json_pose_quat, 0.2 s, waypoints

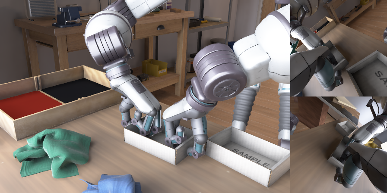R 615 -316 5, -1 -15 -99, 19 97 -15, 4, tips 24 40 134, 28 70 134, 9 58 77. L 655 -172 4, 6 11 -99, 45 89 12, 1, tips 25 -41 133, 28 -67 133, 8 -59 78. Camera 1245 -22 401, -85 -37 -38, -40 92 0
{"right": {"position": [0.615, -0.316, 0.005], "rotation": [0.002, 0.096, 0.993, -0.074], "gripper": 0.004, "thumb": [0.024, 0.040, 0.134], "index": [0.028, 0.070, 0.134], "middle": [0.009, 0.058, 0.077]}, "left": {"position": [0.655, -0.172, 0.004], "rotation": [0.016, 0.232, 0.971, 0.059], "gripper": 0.001, "thumb": [0.025, -0.041, 0.133], "index": [0.028, -0.067, 0.133], "middle": [0.008, -0.059, 0.078]}}

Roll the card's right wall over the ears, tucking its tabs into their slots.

{"right": {"position": [0.614, -0.320, 0.002], "rotation": [-0.002, 0.098, 0.993, -0.068], "thumb": [0.024, 0.039, 0.134], "index": [0.028, 0.072, 0.134], "middle": [0.009, 0.057, 0.078]}, "left": {"position": [0.655, -0.171, 0.001], "rotation": [0.012, 0.232, 0.971, 0.056], "gripper": 0.002, "thumb": [0.025, -0.040, 0.133], "index": [0.028, -0.069, 0.133], "middle": [0.009, -0.058, 0.079]}}
